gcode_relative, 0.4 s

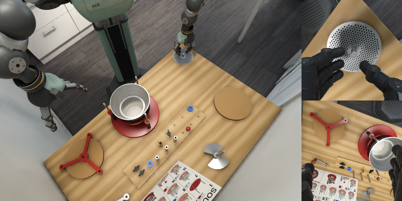R 607 -259 385, 0 1 -100, -72 70 1, 126, tips 0 -75 145, 23 74 147, 0 74 147, -23 74 147. L 325 326 61, -1 -2 -100, 48 87 -2, 25, tips 0 22 145, 23 -20 146, 0 -20 146, -23 -21 147. Base. Camera 927 -60 873, -42 10 -90, 37 93 -7

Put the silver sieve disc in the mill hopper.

T1 G91 G1 X0.4 Y-0.1 Z-0.3
T2 G91 G1 X-3.6 Y4.8 Z-2.6 A0.8 B-0.4 C-0.6 S25.5
